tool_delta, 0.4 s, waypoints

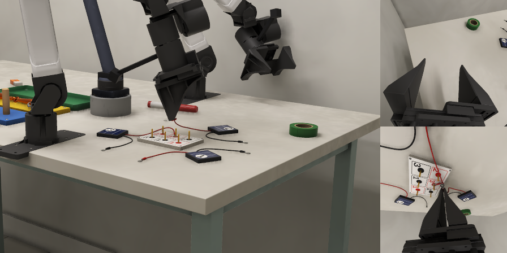R -35 284 1299, 35 94 -3, 6 1 100, 3. L 244 226 1659, 41 56 -72, -89 8 -44, 75. Camera 333, 1 23 97, 100 -2 0

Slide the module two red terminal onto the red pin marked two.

R505495502501500504497 L500500500
